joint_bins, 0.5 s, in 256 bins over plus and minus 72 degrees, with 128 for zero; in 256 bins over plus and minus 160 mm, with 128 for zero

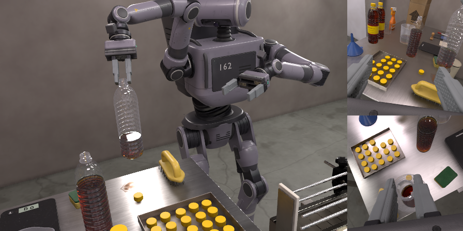R joints 152 -6 105 92 59 68 -64, 392 -553 395, 54 -19 -82, -32 -95 1, 27. L joints 79 8 -71 95 -127 31 25, 466 -189 301, 34 -92 -17, -94 -35 -1, 94. Torso joints 375. Camera 1378 -773 692, -86 33 -39, 38 92 -7

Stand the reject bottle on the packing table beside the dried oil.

124 136 125 143 140 102 126 63 128 128 128 128 128 128 128 254 129
